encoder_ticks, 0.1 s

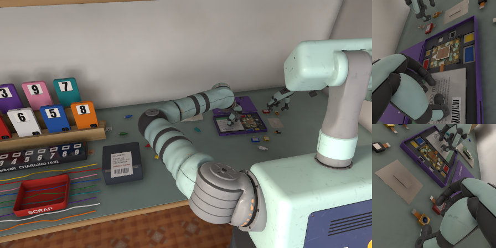R joints 89 65 -74 73 147 -75 -44, 621 -229 16, -1 0 -100, 14 99 0, 23, tips 13 15 91, 13 65 92, 5 37 62. L joints 92 43 -71 93 89 -61 35, 583 -13 13, 0 0 -100, -58 82 0, 8, tips 14 -25 91, 15 -54 92, 6 -36 62. Torso joints 127. Base. Camera -176 375 683, 75 -18 -63, -23 -97 1
3059,2788,1209,2876,3719,1200,1543,23,13,15,91,13,65,92,5,37,62,3098,2539,1239,3111,3061,1351,2451,8,14,-25,91,15,-54,92,6,-36,62,127,0,0,2048

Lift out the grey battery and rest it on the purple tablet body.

3092,2785,1181,2936,3668,1253,1622,24,13,14,91,13,65,92,5,37,62,3116,2545,1211,3140,2987,1333,2625,8,14,-24,90,15,-54,92,6,-36,62,126,0,0,2048
